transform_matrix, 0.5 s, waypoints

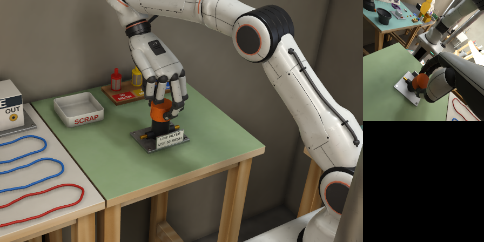R 597 121 101, 0 1 -100, -98 -19 0, 47, tips 22 31 177, 34 100 178, 8 100 178, -14 57 86, -30 57 78. Camera -466 824 873, 68 -49 -54, -54 -84 8
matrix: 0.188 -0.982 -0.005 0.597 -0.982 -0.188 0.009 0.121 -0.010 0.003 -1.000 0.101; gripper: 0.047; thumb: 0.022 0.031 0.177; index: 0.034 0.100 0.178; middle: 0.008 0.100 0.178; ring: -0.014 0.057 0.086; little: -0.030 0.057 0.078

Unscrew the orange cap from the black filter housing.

matrix: 0.955 -0.297 -0.011 0.596 -0.297 -0.955 -0.003 0.121 -0.010 0.006 -1.000 0.100; gripper: 0.033; thumb: 0.025 0.070 0.165; index: 0.032 0.080 0.173; middle: 0.008 0.081 0.171; ring: -0.015 0.059 0.080; little: -0.030 0.059 0.074
